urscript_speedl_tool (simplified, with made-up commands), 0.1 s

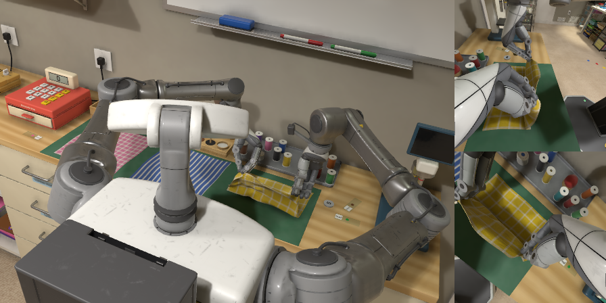R 260 769 942, -24 81 -54, 19 58 79, 0, tips 18 49 133, 27 55 136, 3 51 135, -12 50 131. L 93 754 1019, -25 79 -56, -97 -16 20, 0, tips 19 -51 131, 25 -59 134, 10 -59 139, -11 -51 132. Base. Camera 851, 4 56 83, 100 -7 0

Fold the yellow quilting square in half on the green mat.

right: speedl(in_tool([-0.009, 0.035, -0.015, 0.00, -0.01, 0.06]), a=5)
right: rq_move(255)
right: set_thumb([0.000, 0.000, 0.000])
right: set_index([0.000, 0.000, 0.000])
right: set_middle([0.000, 0.000, 0.000])
right: set_ring([0.000, 0.000, 0.000])
left: speedl(in_tool([-0.041, -0.015, -0.019, -0.01, 0.05, 0.01]), a=5)
left: rq_move(255)
left: set_thumb([0.000, 0.000, 0.000])
left: set_index([0.000, 0.000, 0.000])
left: set_middle([0.000, 0.000, 0.000])
left: set_ring([0.000, 0.000, 0.000])
set_base([0.000, 0.000, 0.00])
